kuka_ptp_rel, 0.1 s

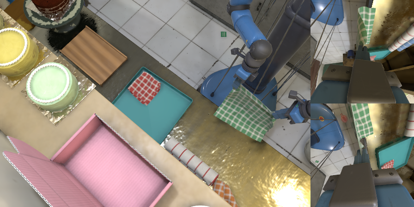R joints -48 -11 130 -13 -107 -47, 322 -19 987, 30 0 -96, 96 0 30, 4. L joints 21 -22 136 31 -107 77, 321 190 992, 24 -44 -87, 96 0 26, 2. Torso joints 776. Base. Camera 863 78 2078, -20 -26 -94, -69 73 -5

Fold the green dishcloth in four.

R: PTP_REL {A1 0.06, A2 0.07, A3 -1.13, A4 0.52, A5 0.31, A6 0.26}
R: GRIP(0.1)
L: PTP_REL {A1 -0.27, A2 0.21, A3 -1.28, A4 -0.28, A5 0.08, A6 0.09}
L: GRIP(3.7)
